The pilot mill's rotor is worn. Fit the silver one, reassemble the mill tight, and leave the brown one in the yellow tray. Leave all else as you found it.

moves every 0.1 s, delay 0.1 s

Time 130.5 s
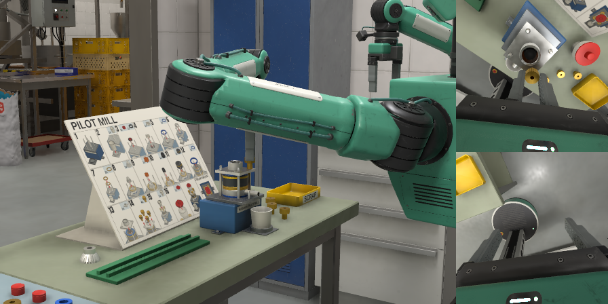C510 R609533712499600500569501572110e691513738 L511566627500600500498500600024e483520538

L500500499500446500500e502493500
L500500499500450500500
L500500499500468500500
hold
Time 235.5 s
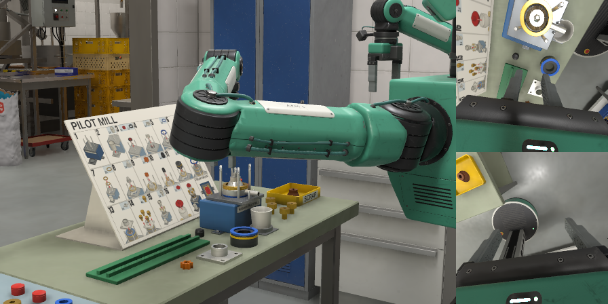C510 R608533712499600500569501572110e691513738 L494567602500600500591500459033e489532513

L485518451500505501500
L485518451500505501500
L484518452499505500500
L484518452499505500500
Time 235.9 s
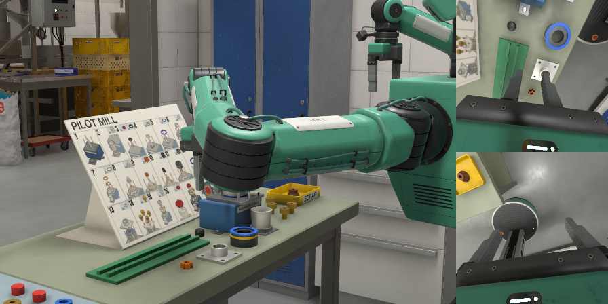C510 R609533712499600500569501572110e691513738 L487576580500600501588500452033e502540492

L485519453500504501500
L485521453500504501500
L487525458499504500500e530509477
L491532469499503500500e522508485
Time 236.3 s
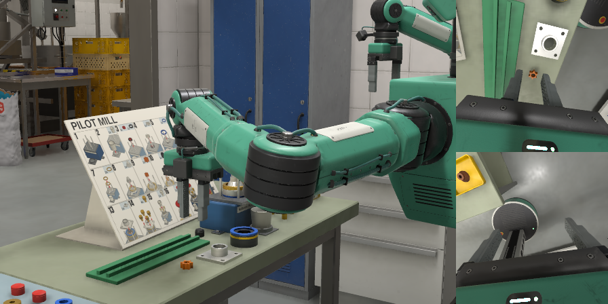C510 R609533712499600500569501572110e691513738 L480586559500600500584500446033e517544477

L494532481500502501500
L497527490500502501500
L501518496500501500500
L501507500
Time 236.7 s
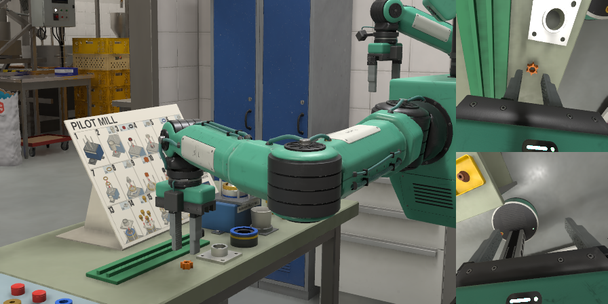C510 R608533712500600500569500572110e691513738 L477599552500600500582500443033e525546472

hold
hold
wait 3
L502498500
hold
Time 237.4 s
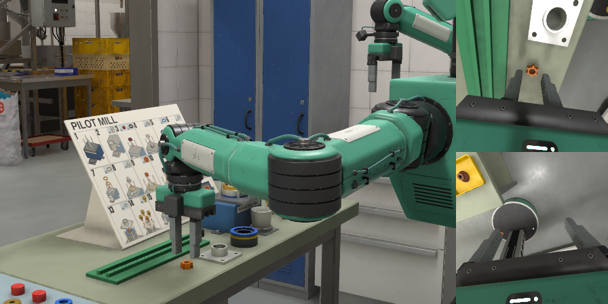C510 R608533712499600500569500572110e691513738 L477600552500600500583500444033e525546472

hold
L501499500
hold
L501500500
L501505500
L501511500
L501512500
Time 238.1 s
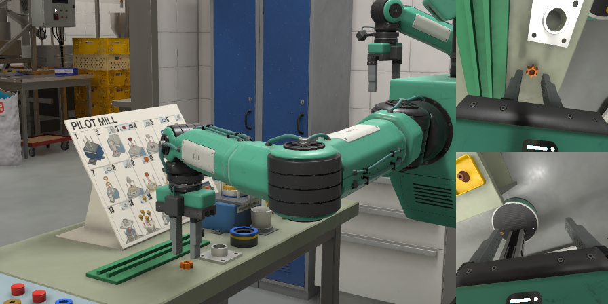C510 R608533712499600500569500572110e691513738 L477601552500600500583500444033e525546472

L501509499
L501504499
hold
hold
